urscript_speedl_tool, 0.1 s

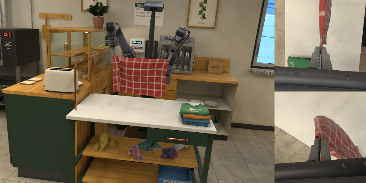R -178 249 1963, 15 98 -11, 74 -4 67, 3. L 264 249 1899, -34 94 -3, 14 8 99, 3. Base. Camera 1452, 2 27 96, 100 -6 0

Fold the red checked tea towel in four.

speedl(in_tool([-0.051, -0.083, 0.037, 0.21, -0.14, -0.07]), a=5) # right
rq_move(249) # right
speedl(in_tool([-0.004, -0.089, 0.033, 0.23, -0.16, 0.16]), a=5) # left
rq_move(244) # left
set_base([0.000, 0.000, 0.00])
